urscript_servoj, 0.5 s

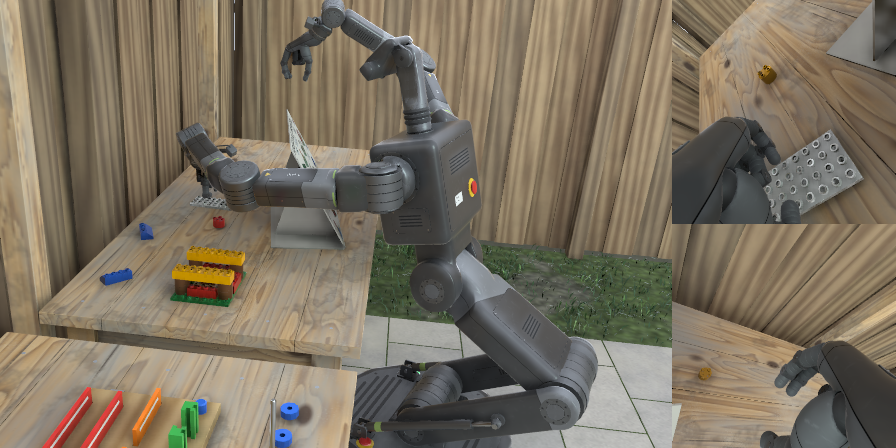R joints 145 43 -94 78 92 -88 35, 602 -262 351, 0 0 -100, 100 0 0, 44, tips 15 17 124, 24 76 125, 6 76 126, -10 40 66, -22 40 59. L joints 96 16 -69 51 95 -70 -43, 690 45 32, 0 0 -100, -31 95 0, 24, tips 16 -20 107, 16 -74 107, 6 -44 75, -10 -40 66, -21 -39 60. Torso joints 118. Base. Camera -454 1518 724, 41 -83 -38, -88 -47 6
servoj([2.5361, 0.7568, -1.6339, 1.3685, 1.6069, -1.5419, 0.6165]) # right
rq_move(137) # right
set_thumb([0.015, 0.017, 0.124]) # right
set_index([0.024, 0.076, 0.125]) # right
set_middle([0.006, 0.076, 0.126]) # right
set_ring([-0.010, 0.040, 0.066]) # right
set_little([-0.022, 0.040, 0.059]) # right
servoj([1.6804, 0.2755, -1.2072, 0.8909, 1.6663, -1.2167, -0.7437]) # left
rq_move(192) # left
set_thumb([0.016, -0.020, 0.107]) # left
set_index([0.016, -0.074, 0.107]) # left
set_middle([0.006, -0.044, 0.075]) # left
set_ring([-0.010, -0.040, 0.066]) # left
set_little([-0.021, -0.039, 0.060]) # left
set_torso([0.118])
set_base([0.000, 0.000, 0.0000])

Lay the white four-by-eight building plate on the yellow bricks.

rq_move(139) # right
set_little([-0.021, 0.039, 0.059]) # right
servoj([1.6566, 0.2686, -1.2069, 0.8807, 1.6603, -1.2030, -0.7661]) # left
set_thumb([0.017, -0.020, 0.106]) # left
set_index([0.016, -0.073, 0.107]) # left
set_middle([0.006, -0.043, 0.074]) # left
set_ring([-0.010, -0.041, 0.066]) # left
set_base([0.000, 0.000, 0.0002])
